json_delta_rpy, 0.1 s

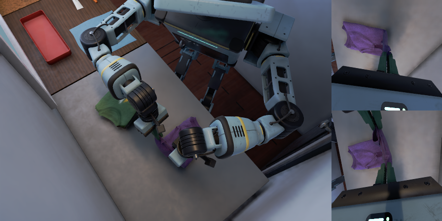R 559 36 953, 10 33 -94, 95 -30 0, 5. L 590 140 953, -3 -12 -99, 96 -30 0, 4. Base. Camera 833 185 1827, -39 -18 -90, -47 88 2

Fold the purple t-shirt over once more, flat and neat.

{"right": {"grip": 0.03}, "left": {"grip": 0.03}}
